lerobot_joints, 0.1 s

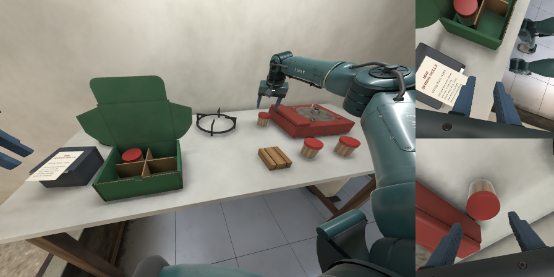R joints 114 46 -119 48 -82 76 -143, 619 -510 111, 28 -20 -94, 60 80 1, 70. L joints 106 62 -81 95 -61 99 -50, 439 273 178, -1 -38 -92, -100 0 1, 28. Torso joints 249. Base. Head -19 36. Camera 112 -29 373, 77 -27 -58, -33 -94 0
{"right_j1.pos": 113.5, "right_j2.pos": 45.9, "right_j3.pos": -119.1, "right_j4.pos": 47.7, "right_j5.pos": -81.9, "right_j6.pos": 75.9, "right_j7.pos": -143.4, "right_grip.pos": 63, "left_j1.pos": 106.5, "left_j2.pos": 62.4, "left_j3.pos": -81.3, "left_j4.pos": 94.8, "left_j5.pos": -61.0, "left_j6.pos": 98.9, "left_j7.pos": -49.7, "left_grip.pos": 26, "t1.pos": 249.0, "forward.pos": 0.0, "left.pos": 0.0, "turn_left.pos": 0.0, "pan.pos": -19.2, "tilt.pos": 35.6}

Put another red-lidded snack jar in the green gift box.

{"right_j1.pos": 110.4, "right_j2.pos": 46.3, "right_j3.pos": -118.9, "right_j4.pos": 48.0, "right_j5.pos": -82.2, "right_j6.pos": 72.9, "right_j7.pos": -142.8, "right_grip.pos": 69, "left_j1.pos": 106.5, "left_j2.pos": 62.4, "left_j3.pos": -81.3, "left_j4.pos": 94.8, "left_j5.pos": -61.0, "left_j6.pos": 98.9, "left_j7.pos": -49.7, "left_grip.pos": 26, "t1.pos": 249.0, "forward.pos": -0.2, "left.pos": -0.1, "turn_left.pos": 0.0, "pan.pos": -19.2, "tilt.pos": 35.6}
